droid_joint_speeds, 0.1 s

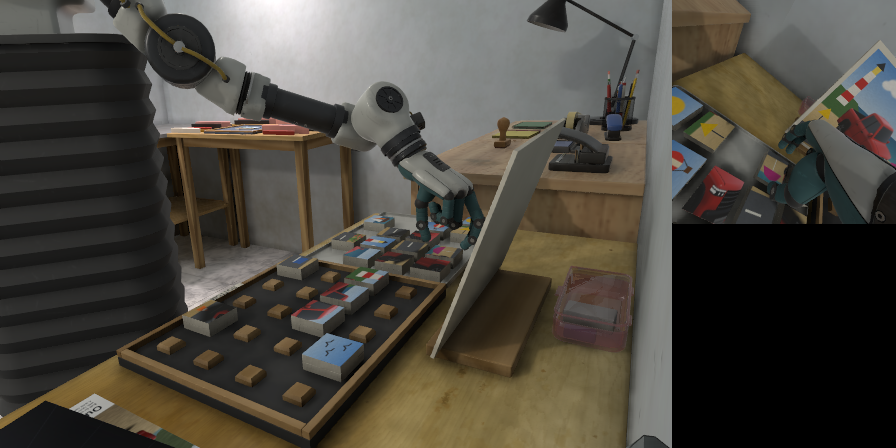R joints 33 7 37 -29 -47 63, 573 -372 47, 0 0 -100, 65 -76 0, 51, tips 15 14 124, 24 80 125, 7 80 125, -10 40 66, -22 39 60. Torso joints 450. Base. Camera 211 -995 292, 27 92 -29, 95 -29 -5

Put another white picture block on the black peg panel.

[0.02, 0.00, -0.04, -0.01, 0.02, 0.01, 0.48, 0.000, 0.000, 0.000, 0.000, 0.000, 0.000, 0.000, 0.000, 0.000, 0.000, 0.000, 0.000, 0.000, 0.000, 0.000, 0.000, 0.000, 0.000, 0.00]
